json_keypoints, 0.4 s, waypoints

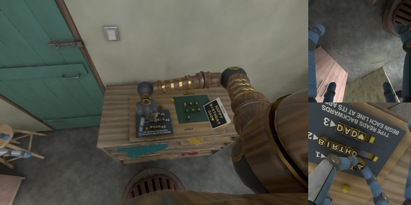R 513 -92 85, 1 0 -100, 56 83 0, 18, tips 0 -18 179, 131 0 168, 0 20 179, -134 0 167. L 365 556 300, 0 0 -100, 0 -100 0, 195, tips 0 110 179, 110 0 179, 0 -110 179, -110 0 179. Base. Head -16 55. Camera 104 -17 848, 55 -16 -82, -28 -96 0
{"right": {"points": [512.3, -91.5, 205.3, 502.6, -107.8, 85.3, 523.8, -76.2, 85.4], "thumb": [0.0, -17.9, 179.3], "index": [131.3, 0.0, 168.0], "middle": [-0.2, 19.7, 179.2], "ring": [-134.4, 0.0, 167.3]}, "left": {"points": [365.4, 555.9, 420.0, 365.2, 448.0, 300.1, 365.1, 663.4, 299.8], "thumb": [0.0, 109.8, 178.8], "index": [109.8, 0.0, 178.8], "middle": [0.0, -109.8, 178.8], "ring": [-109.8, 0.0, 178.8]}, "base": [0.0, 0.0, 0.000], "head": [-0.282, 0.960]}

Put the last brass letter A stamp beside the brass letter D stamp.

{"right": {"points": [505.1, -87.7, 200.7, 505.5, -98.9, 80.6, 505.4, -75.5, 80.8], "thumb": [0.0, -13.6, 177.4], "index": [131.1, 0.0, 168.1], "middle": [-0.2, 14.5, 176.8], "ring": [-138.6, 0.0, 164.4]}, "left": {"points": [365.2, 555.4, 419.9, 365.1, 447.6, 300.0, 365.1, 663.0, 299.8]}, "head": [-0.280, 0.959]}
